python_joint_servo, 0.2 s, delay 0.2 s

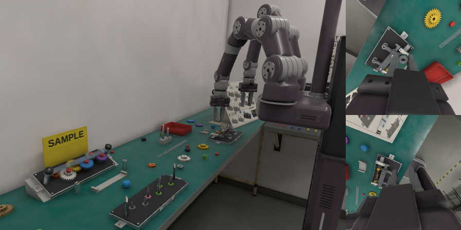R joints 30 23 12 135 0 10 25, 290 -322 176, 0 0 -100, -82 -57 0, 31. L joints -41 28 43 79 0 30 160, 366 -76 121, 0 1 -100, 87 49 0, 25. Torso joints 780. Base. Camera -59 1135 450, 48 -84 -24, -86 -51 4
right.servo_j([0.516, 0.394, 0.214, 2.353, 0.005, 0.177, 0.439])
right.gripper.move(0.031)
left.servo_j([-0.710, 0.492, 0.752, 1.372, -0.005, 0.527, 2.795])
left.gripper.move(0.025)
torso.move(0.780)
base.move(0.000, 0.000, 0.000)

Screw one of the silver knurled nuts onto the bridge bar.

right.servo_j([0.510, 0.390, 0.214, 2.357, -0.004, 0.175, 0.454])
left.servo_j([-0.707, 0.488, 0.754, 1.376, -0.002, 0.523, 2.789])
left.gripper.move(0.019)
base.move(-0.009, -0.039, 0.001)
